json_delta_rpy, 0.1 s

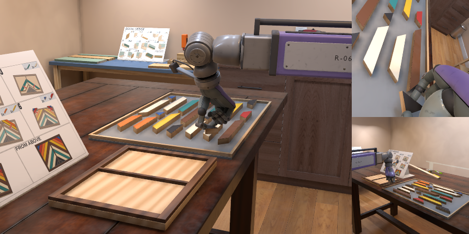R 558 12 57, 11 21 -97, -41 -88 -23, 3, tips 18 30 105, 18 63 104, 7 32 71, -8 28 65, -17 31 56. Base. Camera 283 1054 392, 32 -91 -27, -94 -33 1

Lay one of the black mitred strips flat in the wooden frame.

{"arm": {"position": {"x": -2.2, "y": 26.8, "z": 0.0}, "rotation": {"roll": 0.4, "pitch": 0.0, "yaw": 7.4}, "grip": 0.00}}
